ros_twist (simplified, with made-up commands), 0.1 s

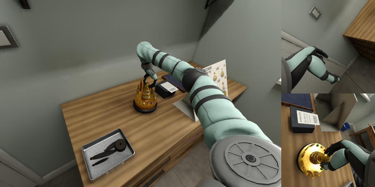R 563 -441 179, 28 20 -94, -76 -55 -35, 25, tips 13 20 104, 20 58 105, 6 58 105. L 437 325 339, 0 0 -100, -99 17 0, 46, tips 13 1 104, 13 -80 105, 5 -37 62. Base. Head -35 35. Camera 114 -51 592, 61 -47 -63, -57 -82 5

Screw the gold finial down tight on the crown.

right_twist: {linear: {x: 0.003, y: -0.001, z: -0.005}, angular: {x: 0.00, y: 0.01, z: -1.23}}
right_gripper: {position: 0.009}
right_thumb: {thumb_x: 0.000, thumb_y: 0.022, thumb_z: -0.004}
right_index: {index_x: 0.000, index_y: 0.000, index_z: 0.000}
right_middle: {middle_x: 0.000, middle_y: 0.000, middle_z: 0.000}
left_twist: {linear: {x: 0.000, y: 0.000, z: 0.000}, angular: {x: 0.00, y: 0.00, z: 0.00}}
left_gripper: {position: 0.047}
left_thumb: {thumb_x: 0.000, thumb_y: 0.000, thumb_z: 0.000}
left_index: {index_x: 0.000, index_y: 0.000, index_z: 0.000}
left_middle: {middle_x: 0.000, middle_y: 0.000, middle_z: 0.000}
cmd_vel: {linear: {x: 0.000, y: 0.000}, angular: {z: 0.00}}
head: {pan: 0.00, tilt: 0.00}
